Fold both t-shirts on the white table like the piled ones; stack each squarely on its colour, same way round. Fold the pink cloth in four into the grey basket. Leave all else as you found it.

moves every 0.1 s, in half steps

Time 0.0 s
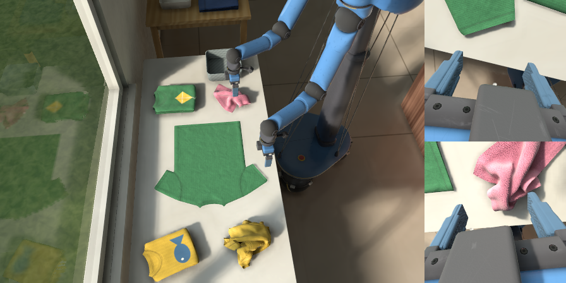C556 R510884599500600500486500599094e573830647 L545893495500600500486500599094e604838549

hold
R501500502 L501500502
hold
R502500503 L502498503 B501501500
R502500503 L502498503 B501502500
R502500503 L502500503 B501503500
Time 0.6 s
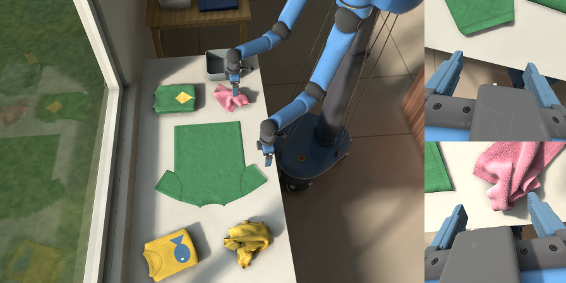C556 R510884599500600500486500599094e574830647 L545893495500600500486500599094e604838549

R503498505 L503502505 B502503499
R504498507 L504500507 B502504499
R502500508 L505498509 B502504499
R505500509 L506500510 B503504500
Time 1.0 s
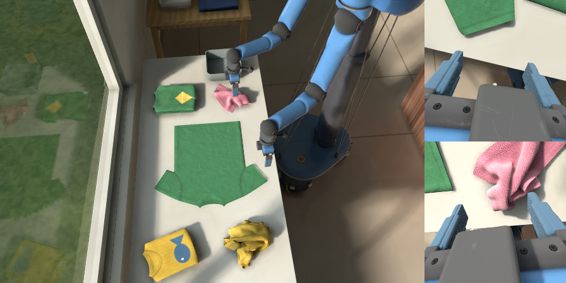C556 R510884599500600500486500599094e574831646 L545893495500600500486500599094e604839548

R506498510 L507500512 B503505500
R504500511 L506498510 B503506499
R506500510 L507500512 B504506499
R507500512 L508500514 B504507499
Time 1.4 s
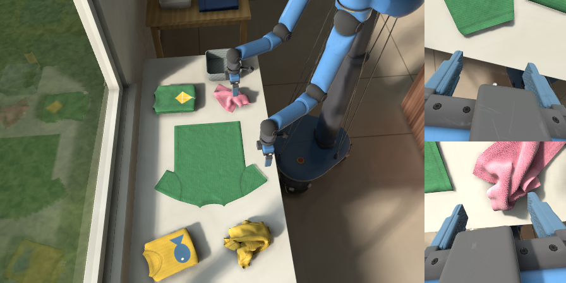C556 R510884599500600500486500599094e574832646 L545893495500600500486500599094e605840548

R506500515500498500500 L508500514500498500500 B504507499
R507500517 L509500516 B504508499
R509500516 L510500517 B505508499
R507498517 L510498517 B505509499
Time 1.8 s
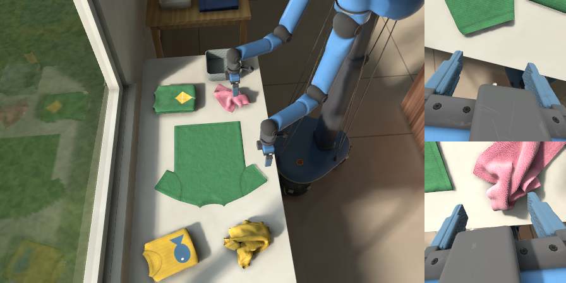C556 R510884599500600500486500599094e575834645 L545893495500600500486500599094e606841547

R508500518 L510500517 B506509498
R508500518 L511500519 B506510498
R508500518 L511500519 B506510499
R509500520 L512500521 B506510499
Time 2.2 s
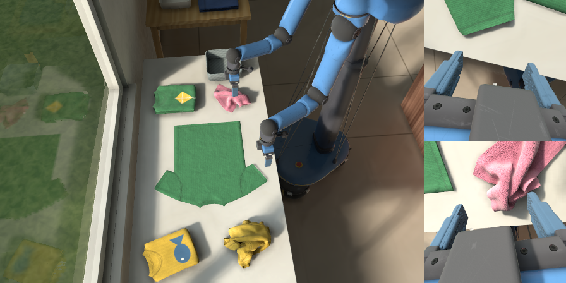C556 R510884599500600500486500599094e576836643 L545893495500600500486500599094e607841545

R512500521 L513500522500498500500 B506511498
R511498523500498500500 L511498523 B506512498
R511500523 L514500524 B506512499
R510500522 L513500522 B507512499
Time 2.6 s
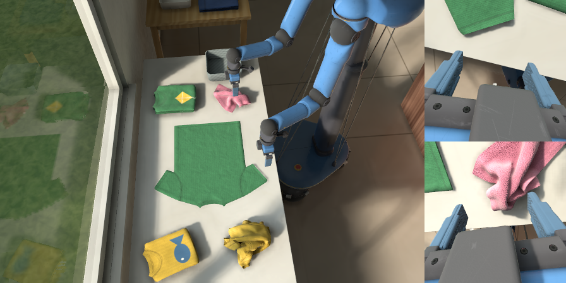C556 R510884599500600500486500599094e577837641 L545893495500600500486500599094e608842544

R511500523 L514502524 B508512498
R513500525 L513500525 B508512498
R511500526 L514500527 B507513498
R513500525500498500500 L515498526500498500500 B507513498
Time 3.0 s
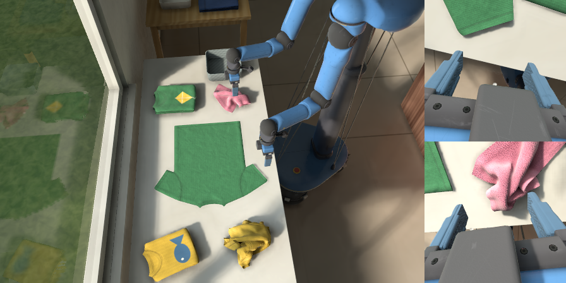C556 R510884599500600500486500599094e578839639 L544893495500600500486500599094e610843541

R514498524 L518500527 B508514498
R514500527 L516500528 B508514498
R512500528 L516500528 B508514498
R514500527 L516500528 B508514498
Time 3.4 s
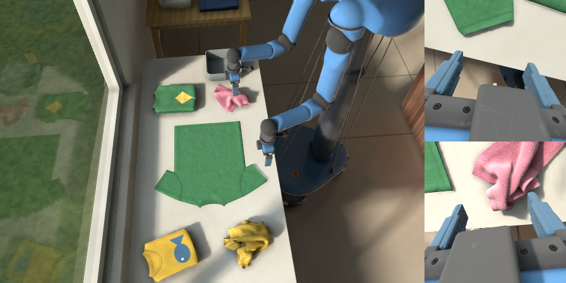C556 R510884599500600500486500599094e580840636 L545893495500600500486500599094e612843539

R514500527 L516500530 B509514498
R513500530 L516500530500498500500 B509514498
R513500530500498500500 L516500528 B508515498
R514500527 L517500529 B508515498
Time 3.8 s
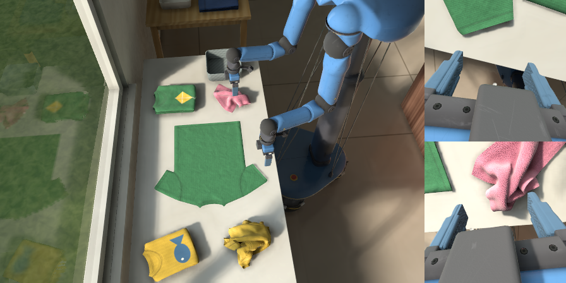C556 R510884600500600499486501599094e581841632 L544893496500600499486501599094e614843535

R515500526 L517500529 B509515498
R515498529 L517500529 B509515498
R513500530 L516498530 B509515498
R513500530500498500500 L517500529502498499500 B508515498
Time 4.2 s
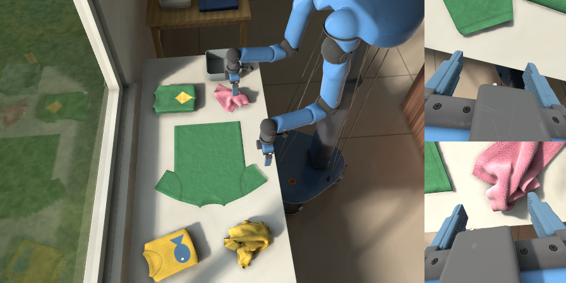C556 R510884600499600499486501599094e583842628 L544893496500600499486501599094e616842531

R515500529 L517500529 B509515498
R515500529 L518500531 B509515498
R515500529 L517498529 B509515498
R513500530 L517500529 B508515498
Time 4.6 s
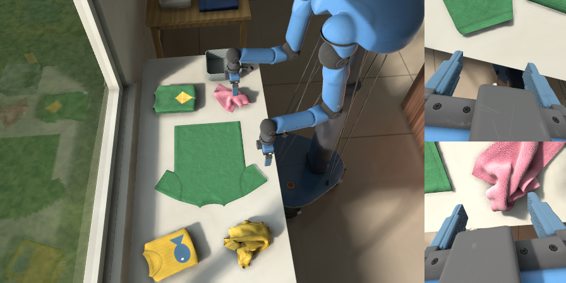C556 R510884600499600499486501599094e584843623 L545893496500600500486500599094e619841525

R515498529502498499500 L516500530500498500500 B508515498
R515500529 L517500529 B508515498
R514500527 L517500529 B509515498
R514500527 L516500528 B509514498
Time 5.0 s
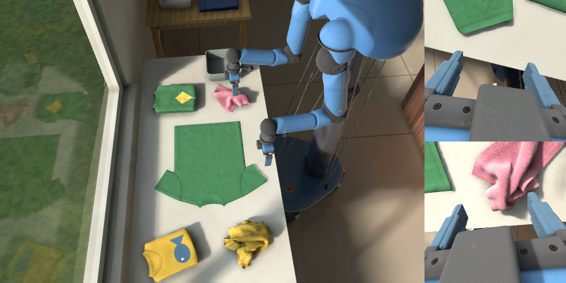C556 R510884600500600500486500599094e586843618 L545893496500600500486500599094e621840518

R514500527 L515500529 B508514498
R512500528 L515500529 B508514498
R514500527500498500500 L516498528 B508514498
R514498527 L518500527500498500500 B508514498
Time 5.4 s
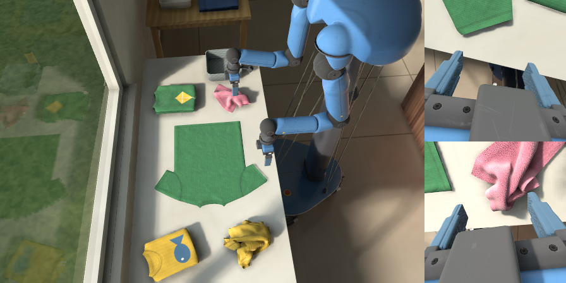C556 R510884600500600500486500599094e587843613 L544893496500600500486500599094e623838510

R513498525 L515500526 B508514498
R513500525 L515500526 B508513498
R510500524 L514500527 B507513498
R510500524 L514500527 B507512498
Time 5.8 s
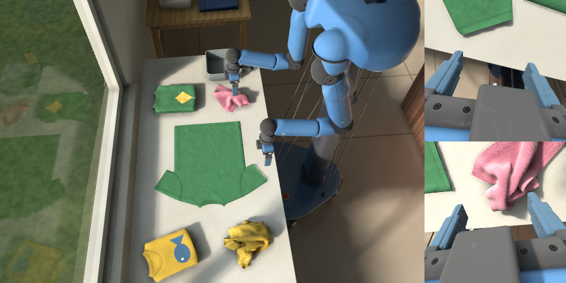C556 R509884600500600500486500599094e587843607 L544893496500600499486501599094e624837500

R513500525500498500500 L514498524 B507512498
R513500522 L513498522501498502500 B507512498
R510500522 L513500522 B507512498
R509500520 L513500522 B507511499
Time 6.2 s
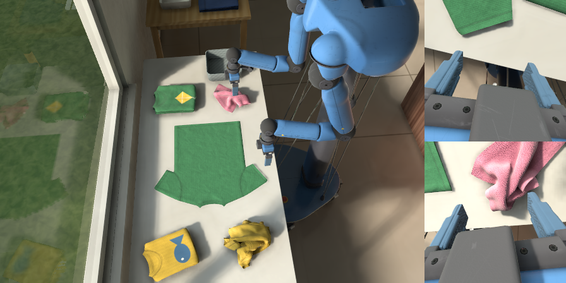C556 R510884600500600500486500599094e588843601 L544893496499600500486500599094e624835491

R509500520 L512500521 B506511499
R509500520 L510500522 B506510499
R509500520 L511500519 B506510498
R509500520 L511500519 B505509498
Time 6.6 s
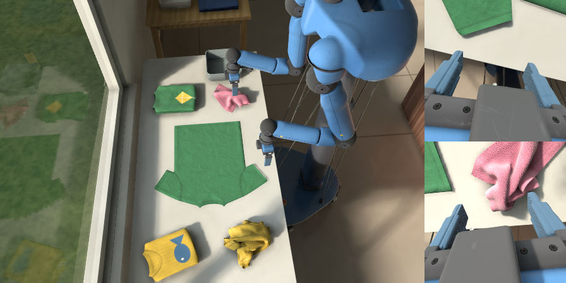C556 R509884600500600500486500599094e587843596 L544893496499600500486500599094e623835482

R508500518500498500500 L511500519 B505509499
R509498516 L510498517502498499500 B505509499
R506498515 L509498516 B505508499
R505500513 L508500514 B504507499
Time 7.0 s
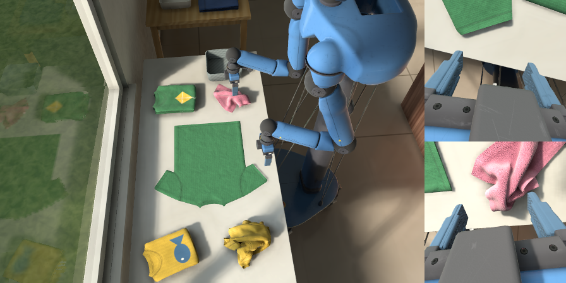C556 R509884600500600500486500599094e587842591 L544893496500600500486500599094e621834474

R506500515 L508500514 B504507499
R508500514 L506500515 B504507499
R507500512 L507500512 B504506499
R506500510 L506500510 B503505499
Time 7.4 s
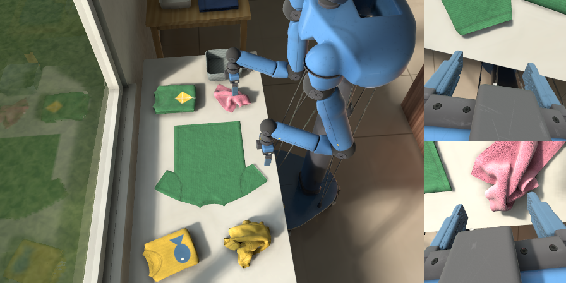C556 R509884600500600500486500599094e587842588 L544893496500600500486500599094e619834468

R503500510 L506498510 B502505499
R502500508 L506498510 B502505500
R504498507 L505500509 B502504500
R504498507 L503500505 B502503499
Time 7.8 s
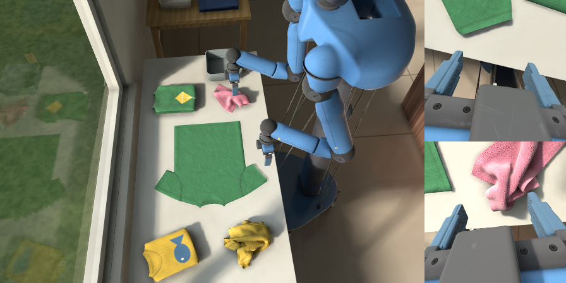C556 R510884600500600500486500599094e586842585 L544893496500600500486500599094e617834463

R503500505 L503500505 B502503499
R502500503 L503500505
R501500502 B501501500
R502500503 L501498502
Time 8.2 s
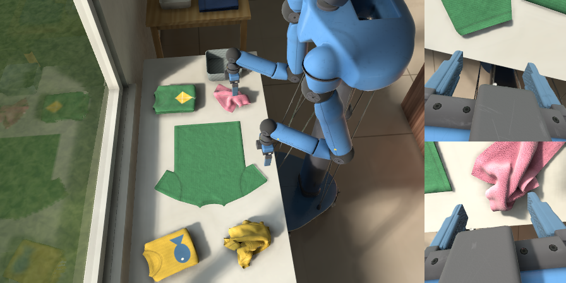C556 R510884600500600500486500599094e586842584 L544893496500600500486500599094e616834461

hold
L501500502
hold
hold
hold
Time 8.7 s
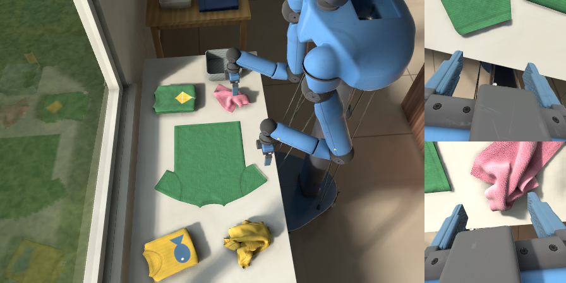C556 R510884600500600500486500599094e586842584 L544893497500600500486500599094e616834461

R500500496500494500500 L499500498500506500500
R501502490500488500497 L500500496500512500497
R502504487501486502500 L499500494498516501500
R501504486501484502494 L499500494498520501494
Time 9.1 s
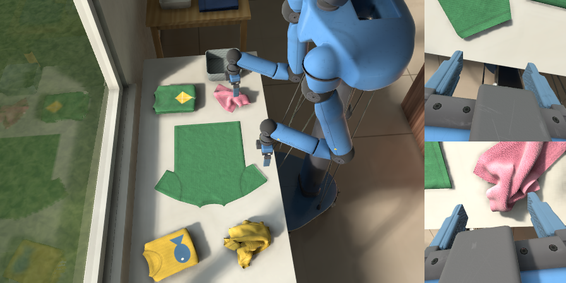C556 R510885598499600500478500598093e587842584 L544893496499600500496500600094e617834462

R503502485501482502500 L500500493498522501500
R502504483500480500500 L499500491498522501492
R500504481500478500500 L498500492500522500500
R500504481501478502495 L498500492500524500497
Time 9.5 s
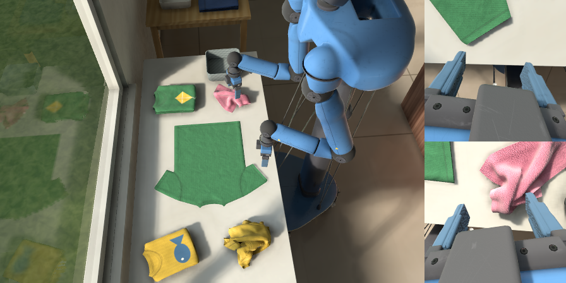C556 R510886594499600501463499593083e589842585 L544893494499600500513501599083e618833463

R502504480501476502500 L499500491499526503500
R502504480501476502497 L498498489499526503497
R502504480501476502500 L498498489498528501500
R501506478501474502497 L498500489498528501497
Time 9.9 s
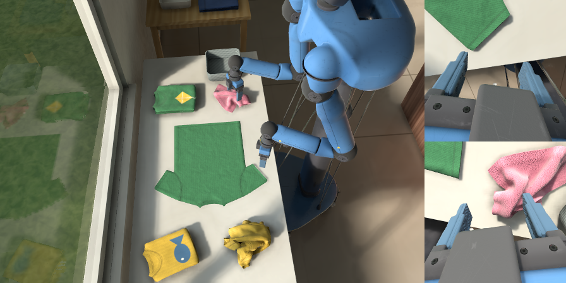C556 R511887591497600501448498586080e591842586 L544893492498600499531502595080e619833464

R501506478501472502500 L498502489498530501500
R501506478500472500497 L498500489498530501497
R502506476500472500500 L498500489498530501500
R502504476501472502496 L498500489498530501496
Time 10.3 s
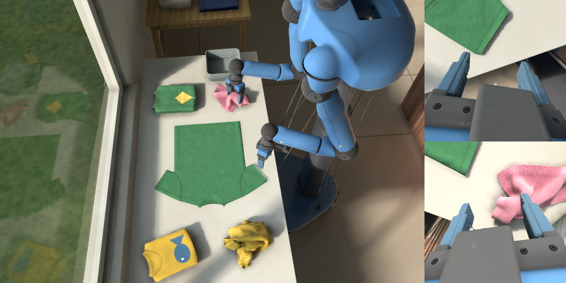C556 R511888585497600501429497571070e592841587 L543893489497600499554503584070e621832465

R502504476501472502500 L498500489498532501500
R500506477501472502497 L498500489498532501497
R502506476501472502500 L498500489498530501500
R503506477501472502497 L498500489499530503497
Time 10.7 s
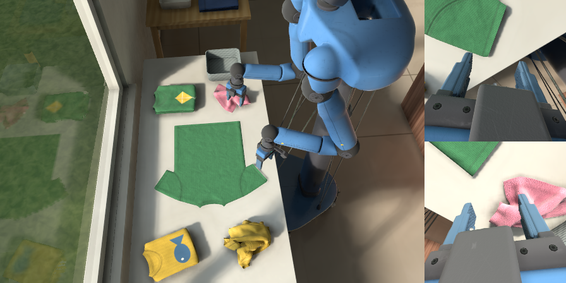C556 R511890579495600502416495554064e593841589 L543893487495600498573505568064e622832467

R503506477501472502500 L497500488499530503500
R502506476501474502497 L498500489497530502497
R502506476500474500500 L498500489497530502500
R501506478500474500497 L498500489498530501497
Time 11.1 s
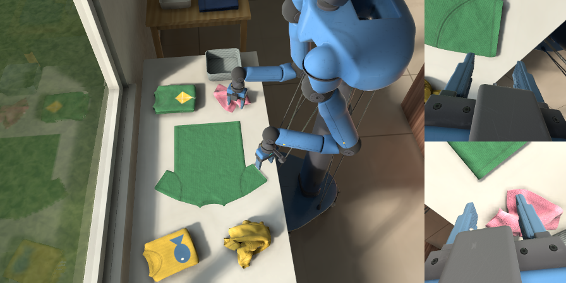C556 R512891575494600502408494538061e593841591 L542893485494600498585507552061e624831470

R501504478499474503500 L498500489500528500500
R502504480499476503500 L499500491498528501500
R502504480501476502500 L499500491498526501500
R500504481500478500495 L499500491498524501495
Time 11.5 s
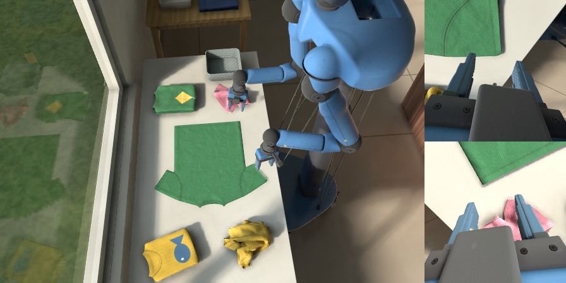C556 R512892570492600501402492519058e593841592 L542893483493600499594507533058e626831473

R500504481500478500500 L498500492498524501500
R502504483501480502500 L498500492498522501500
R501504486501482502500 L498500492498520501500
R501504486500482500497 L500500493500518500497
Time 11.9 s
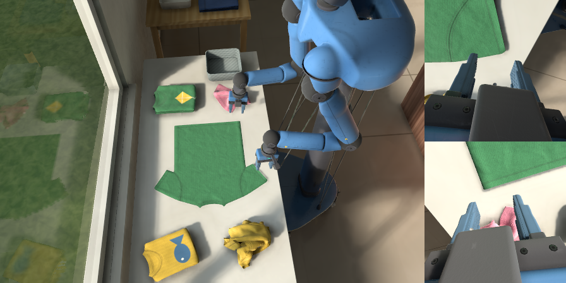C556 R512893566492600500400492502050e592841593 L542893481492600499599508514050e626830475

R501502486500484500500 L500500493500516500500
R501502490501488502500 L499500494498514501500
L499500498498510501500
R501500497500498500500
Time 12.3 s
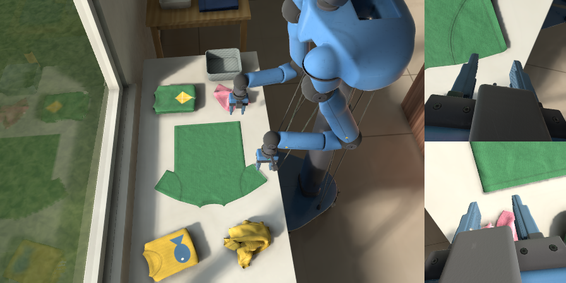C556 R512894565491600500401491495050e592841594 L542894480491600499600509505050e626830477

hold
hold
hold
R500508500e500510500 L499508498e500508504
R500524500e500524500 L499524498e500524504
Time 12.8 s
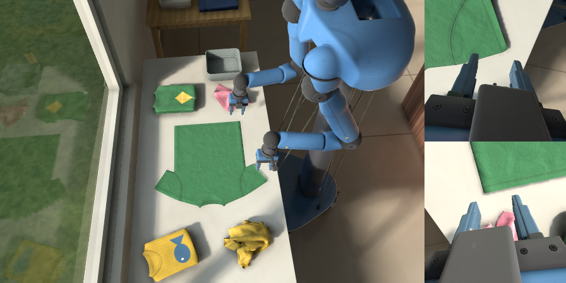C556 R512894564491600500401491495050e592842594 L542894480491600499599509505050e626831477

R500540500e500536500 L500538500e501536502
R500550500e500540500 L500548500e501540502
R500546500e500540500 L500548500e501540502
R500540500e500540500 L500542500e501540502
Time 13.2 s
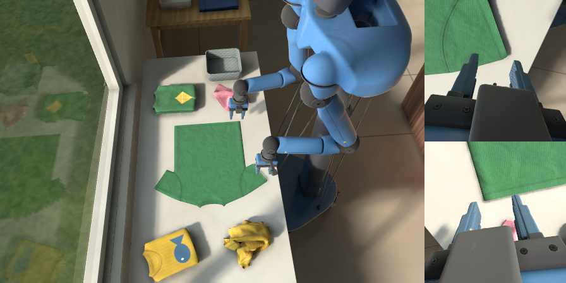C556 R512904564491600500401491495050e592850594 L542904480491600499599509505050e626839477

R500538500e500540500 L501538502e501540502
R501538502e500540500 L501538502e501540502
R501534502e500540500 L500532500e501540502
R500522500e499536498 L500520500e501534502
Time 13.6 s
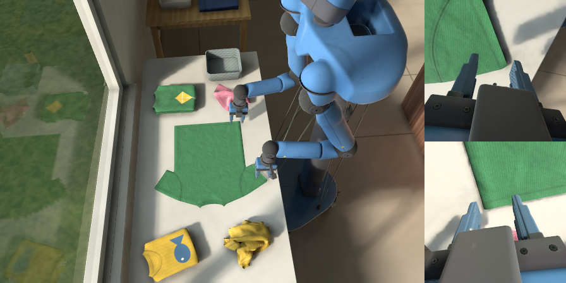C556 R512913564491600500401491495050e592859594 L542913480491600499599509505050e626848477

hold
hold
hold
hold
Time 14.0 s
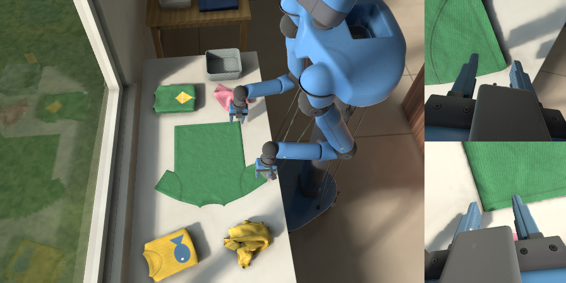C556 R512913564491600500401491495050e592861594 L542913480491600499599509505050e627850477

hold
R500508500 L500508500
R500514500 L500516500501498502500
R500518500500498500500 L500520500
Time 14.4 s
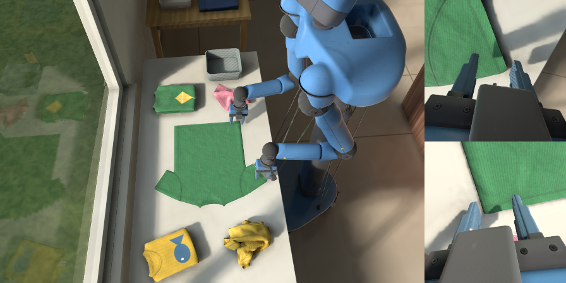C556 R512915564491600500401491495050e592861594 L542916480491600499599509506050e627850477

R500518500 L500518500
hold
L500502500
R500500500
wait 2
R500502500 L500502500
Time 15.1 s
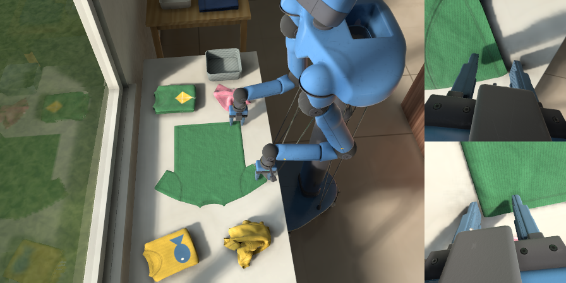C556 R512917564491600500401491494050e592861594 L542918480491600499599509506050e627850477

R500504500 L500504500
L500506500
hold
R500502500 L498504501
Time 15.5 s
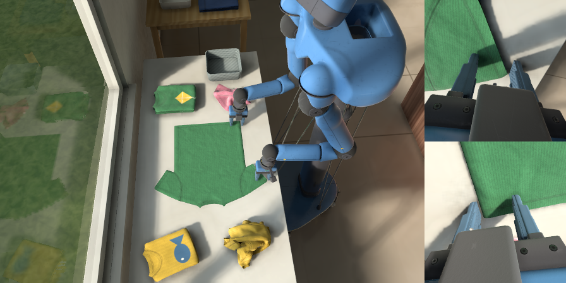C556 R512918564491600500401491494050e592861594 L542919480491600499599509506050e626850477

R500504500 L498506501
R500506500
R500506500
hold
R498504501
